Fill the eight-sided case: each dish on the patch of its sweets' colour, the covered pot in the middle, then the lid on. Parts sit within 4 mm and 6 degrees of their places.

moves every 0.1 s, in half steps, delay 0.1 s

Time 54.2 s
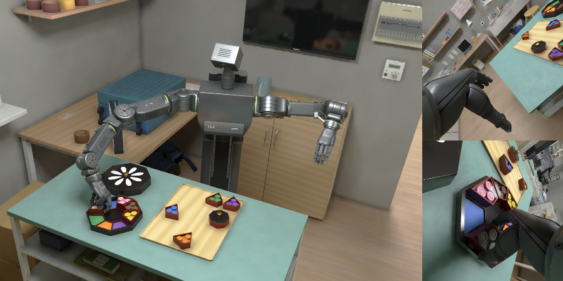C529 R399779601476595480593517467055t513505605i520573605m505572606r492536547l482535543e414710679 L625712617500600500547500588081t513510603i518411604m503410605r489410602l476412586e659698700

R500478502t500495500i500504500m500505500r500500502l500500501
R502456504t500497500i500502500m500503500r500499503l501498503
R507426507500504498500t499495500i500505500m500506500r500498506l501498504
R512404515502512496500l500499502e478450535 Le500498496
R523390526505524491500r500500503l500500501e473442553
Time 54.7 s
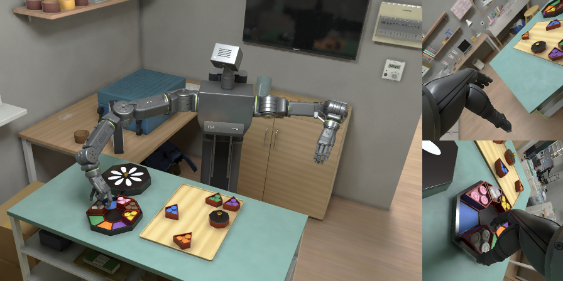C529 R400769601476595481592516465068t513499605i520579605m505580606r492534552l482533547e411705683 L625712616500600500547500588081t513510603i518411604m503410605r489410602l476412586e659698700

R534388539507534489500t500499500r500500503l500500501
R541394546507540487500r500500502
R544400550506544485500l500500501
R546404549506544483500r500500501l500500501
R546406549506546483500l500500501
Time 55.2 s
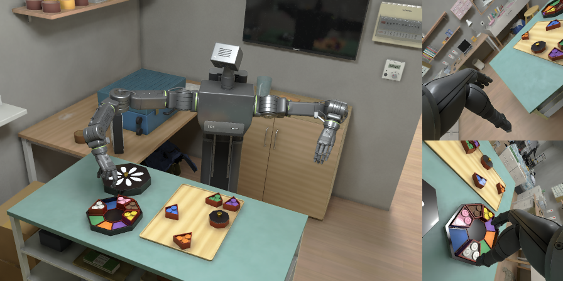C529 R408746610481598492580511440070t513498605i520580605m505581606r492534555l482533548e405697699 L625712617500600500547500588081t513510603i518411604m503410605r489410602l476412586e659698700

R546406549506544483500l500500502
R544404550504544483500
R544404552502544484500
R544406552502544484500
R542412550502542484500
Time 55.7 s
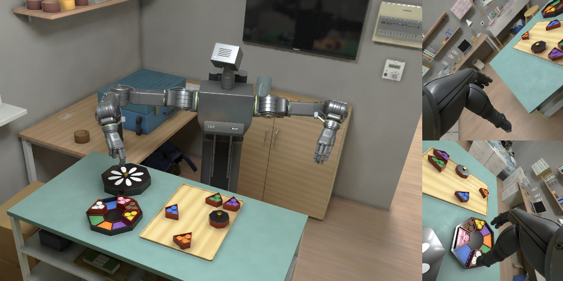C529 R418726621491600499557504418070t513498605i520580605m505581606r492534555l482533550e402698712 L625712617500600500547500588081t513510603i518411604m503410605r489410602l476412586e659698700

R539418544500538484500
R532432537501532486500
R523448528499524490500
R514468519
R507486509500506496500
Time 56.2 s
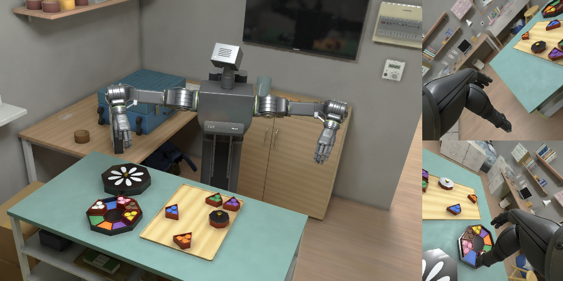C529 R425713628499600499537500407070t513498605i520580605m505581606r492534555l482533550e402698716 L625712617500600500547500588081t513510603i518411604m503410605r489410602l476412586e659698700

hold
hold
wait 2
Li501500500r500507501l500501501
Lm501500500r500532497l501517506
Li502500500m502500500r501553476l505544499
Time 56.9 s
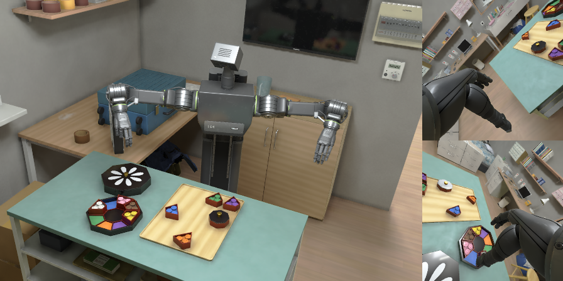C529 R425712628500600499537499407070t513498605i520580605m505581606r492534555l482533550e402698716 L625712617500600500547500588081t513510603i518411604m503410605r489415603l476413587e659698700

Lr502545460l506552476
Lr501522459l504534460
Lr501503477l501510469
Lr500500492l500499485
Lr500500497
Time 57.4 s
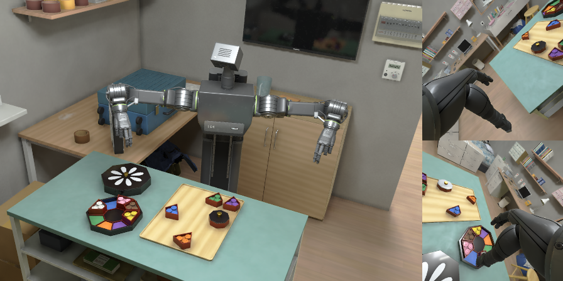C529 R425712628500600499537499407070t513498605i520580605m505581606r492534555l482533550e402698716 L625712617500600500547500588081t513511603i520411604m505410605r491466557l482467554e659698700

B500499497
B500497489
R498498502 Ll500500499 B500494476
B499491463
R494500503500500500500 B499488451
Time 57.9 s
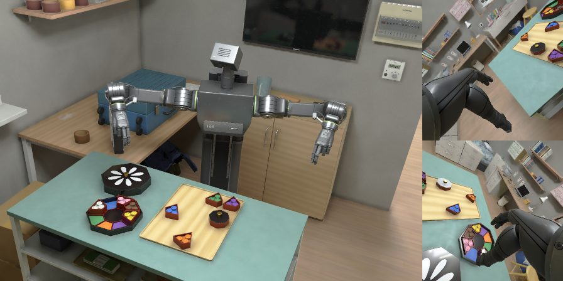C529 R420712633500600499533499405070t513498605i520580605m505581606r492534555l482533550e399698724 L619712613500600500551500586081t513511603i520411604m505410605r491467555l482467550e655698693

Ll501500500 B499485441
B499482432
B498481426
B498480421
B498480418
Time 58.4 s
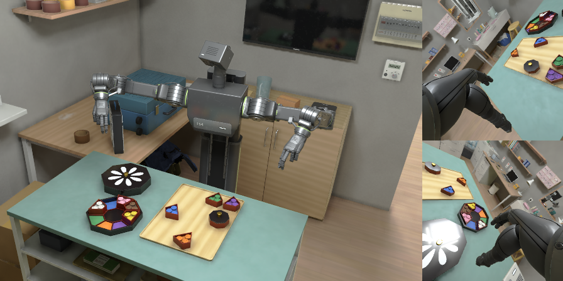C529 R394712659500600500513500401070t513498605i520580605m505581606r492534555l482533550e392698750 L585712599500600500567500574081t513511603i520411604m505410605r491467555l482467550e638698672

B498479418
B498480420
B498481425
B498483431
B499485440
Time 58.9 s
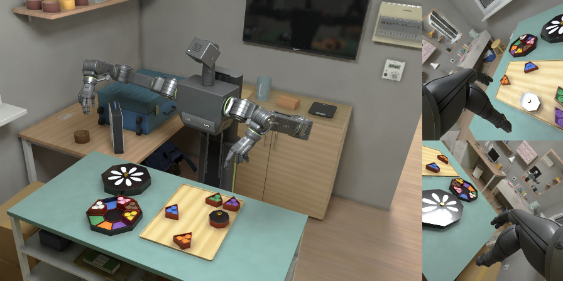C529 R366712708500600500482499402070t513498605i520580605m505581606r492534555l482533550e393698798 L529712593500600500587500550081t513511603i520411604m505410605r491467555l482467550e600698644

B499487449
B499490461
B500493473
B500497487
hold
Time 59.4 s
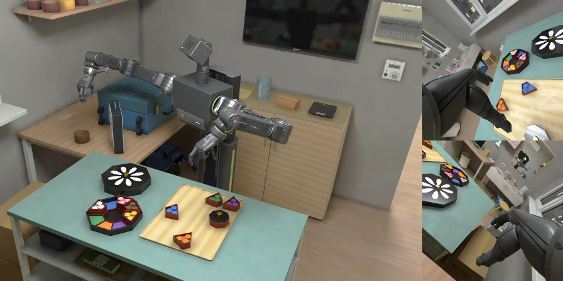C529 R359712733500600499468499405070t513498605i520580605m505581606r492534555l482533550e398698815 L504712596501600500593500537081t513511603i520411604m505410605r491467555l482467550e584698637

hold
hold
hold
hold
L507508507500506500500t500496501i500507501m500504500
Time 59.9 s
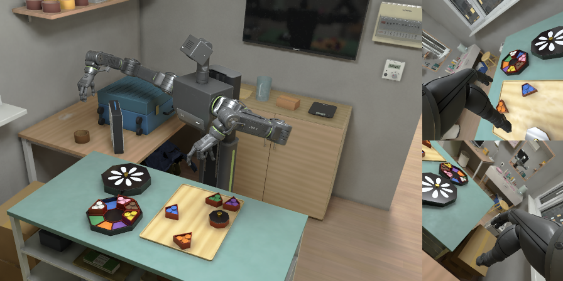C529 R359712734500600500468500405070t513498605i520580605m505581606r492534555l482533550e398698816 L503712595500600500593500536081t513511603i520411604m505410605r491467555l482467550e584698637

L517522512502512502500t500491501i500508501m500510500
L532538519504522504500i500507500m500510500
L541550524504530504500t500494500i500505500m500505500
L547562527506536503500t500496500i500502500m500502500
L552568531506540503500t500484501i500508501m500507500r500499498l500500498
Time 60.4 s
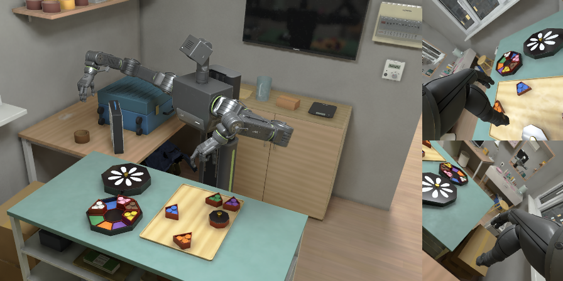C529 R359712734500600500468500405070t513498605i520580605m505581606r492534555l482533550e398698816 L507717598499600502597501526068t513501604i520421605m505420605r491467555l482467550e587702640

L554572532508542503500t500499500i500501500m500501500r500499500l500501500
L554574534508544503500i500499500r500500501
L554574534508544501500l500500501e523518528
L554572532508544501500m500499500e523506528
L554572532508544501500e518496522
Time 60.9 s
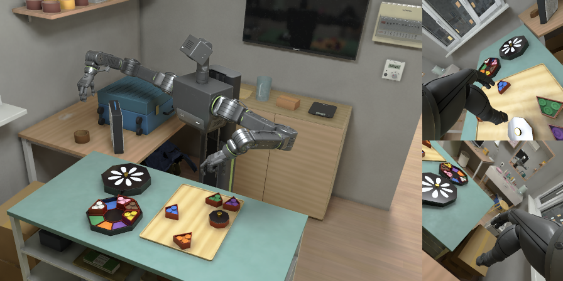C529 R359712734500600500468500405070t513498605i520580605m505581606r492534555l482533550e398698816 L519735605498600508600502492064t513499604i520422606m505422605r491466556l482468550e595710648

L554572532508544501500e516482516
L554572534508542499500e513470513
Re500500500 L554574534508542499500e507460507
Re500500500 L554574534508544497500e500458500
Re500502500 L554578532508544497500e493460491
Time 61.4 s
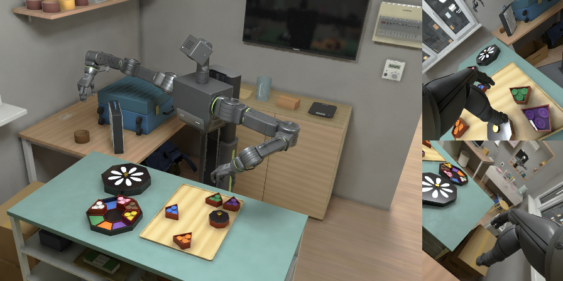C529 R359712734500600500468500405070t513498605i520580605m505581606r492534555l482533550e398698816 L531750612501599514592504461065t513499604i520422606m505422605r491466556l482467550e597704651

L550580531508542497500e489472487
L545580529508536497500e484482482
L535572522506528497500
L524558516504518498500
L513536509
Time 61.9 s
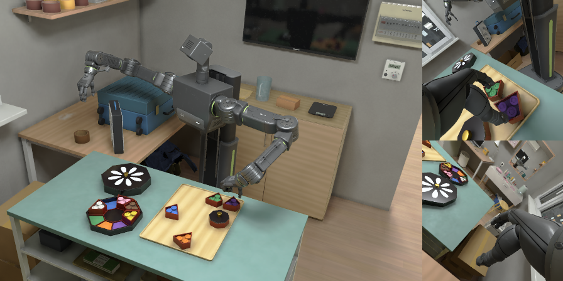C529 R359712734500600500468500405070t513498605i520580605m505581606r492534555l482533550e398699816 L540766618507598518579506439065t513499604i520422606m505422605r491466556l482467550e595700649

L505516506500504500500
L502504504
hold
hold
hold
hold
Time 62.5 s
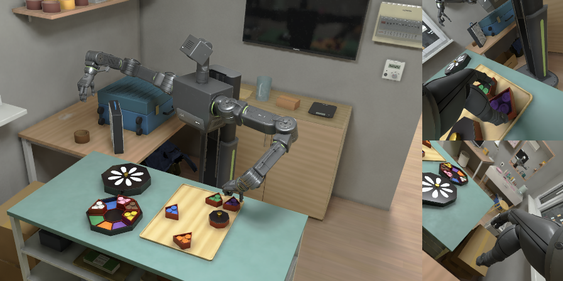C529 R359712734500600500468500405070t513498605i520580605m505581606r492534555l482533550e398699816 L542770619508598519577506436065t513499604i520422606m505422605r491466556l482467550e594701648

L502500500
hold
L502500500
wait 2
L502512500
L502524500
L502534500
L500536502
L500530502
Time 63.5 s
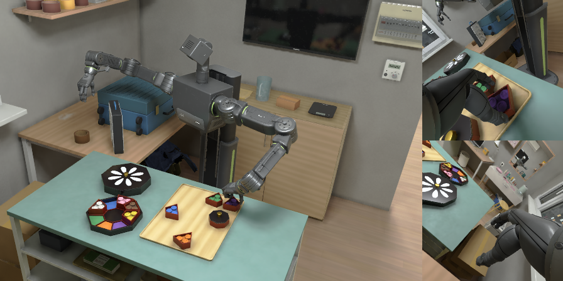C529 R359712734500600500468500405070t513498605i520580605m505581606r492534555l482533550e398699816 L542775618508598519577506436065t513499604i520422606m505422605r491466556l482467550e593702646

L502524502t500497500i500502500m500503500
L502514502t500491500i500507500m500508500
L500508502t500495500i500501500m500505500
Lt500493500i500502500r500500499l501500499
Lt500487499i500506500m500505499r500500498l501500498
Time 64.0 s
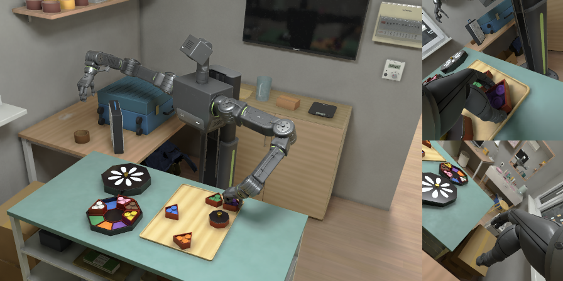C529 R359712734500600500468500405070t513498605i520580605m505581606r492534555l482533550e398699816 L542779618508598519577506436054t513493604i520426606m505427605r491466556l482467550e592703645

Lt501481498i499510500m500509499r500500497
L502496502l501500498
L502486502t501482497i499510499m500511498r500500498l501500498
L502470502r500500498
L500448502r500500498l500500498
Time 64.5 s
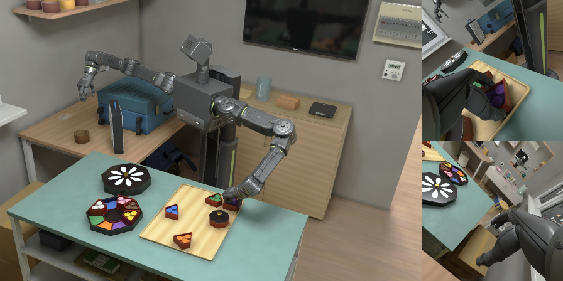C529 R359712733500600500468500405070t513498605i520580605m505581606r492534555l482533550e398699816 L542778619508598519577506436049t513490604i519428605m505428605r492466552l483467547e593702646

L498430500500498500500r500500498l500500498
L481426494500488500500
L463434488500474500500r500500498l500500498
L446456482500464500500
L437476479500456500500
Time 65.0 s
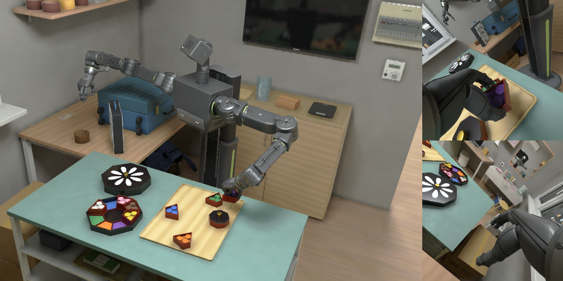C529 R359712734500600500468500405070t513498605i520580605m505581606r492534555l482533550e398699816 L538764617507598519582505443049t513490604i519428605m505429605r492467550l482467544e595700648

L433492477500454500500i500509500r500499499l500499499
L433498477500454500500
L433500479500454500500
L433498479500454502500
L433498479498452502500r500499499l500499499
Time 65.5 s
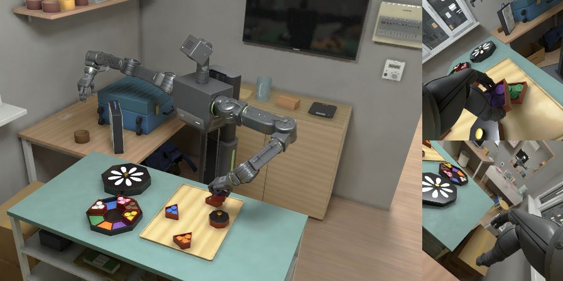C529 R359712734500600500468500405070t513498605i520580605m505581606r492534555l482533550e398699816 L523763612501598520596504473049t513490604i520428606m506429605r492466548l482466543e593701645

L433500477498452502500
L433500477498452500500
L431500477500454500500
L431498477498454500500r499499499
L431498479498454502500
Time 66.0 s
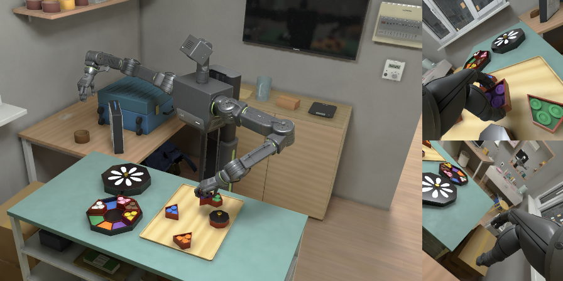C529 R359712734500600500468500405070t513498605i520580605m505581606r492534555l482533550e398699816 L508763607494598520600504508049t513490604i520428606m506429605r492465547l482465542e589703642

L433498479498454502500
L433500479498454502500
L433500479498452500500
L431500479498452500500
L431498479498452502500
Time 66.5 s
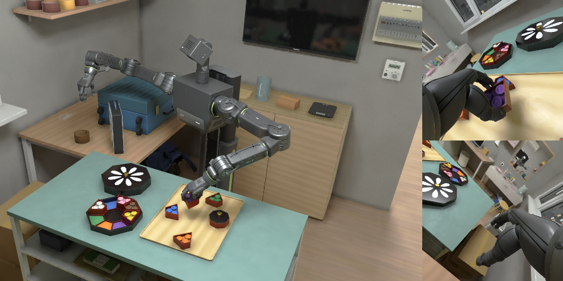C529 R359712734500600500468500405070t513498605i520580605m505581606r492534555l482533550e398699816 L495763602489598516593505537049t513490604i520428606m506429605r491464547l482465542e585705638

L431498477498454502500
L433500477498454500500
L433500477500454500500
L431500479498452500500
L431498479498452500500
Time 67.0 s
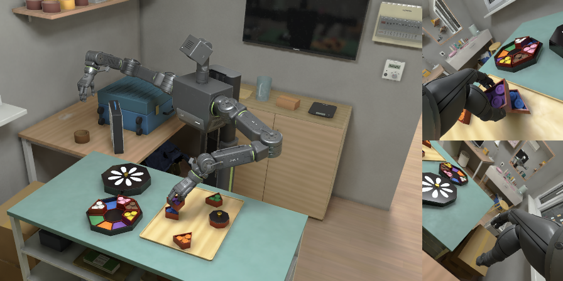C529 R359712734500600500468500405070t513498605i520580605m505581606r492534555l482533550e398699816 L479763597483598511572504569049t513490604i520428606m506429605r491464547l482465542e573712630

L431498479498452500500
L431498477498452500500
L431500477498454500500e412524471
L433500477498454500500
L433500479498454500500
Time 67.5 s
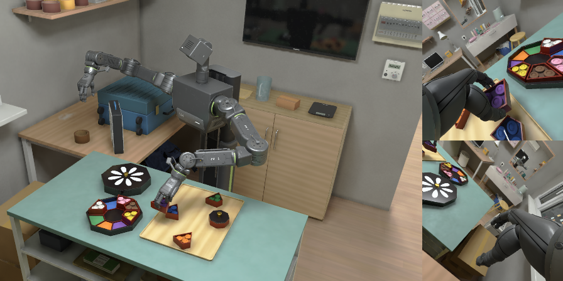C529 R359712734500600500468500405070t513498605i520580605m505581606r492534555l482533550e398699816 L465763592480598505547505588049t513490604i520428606m506429605r491464547l482465542e560717625

L433498479498452498500
L431498479498452498500
L431498479500452498500t502481498m499509499e387504492
L431500479500454500500e387488496
L431498479498454500500e385472500
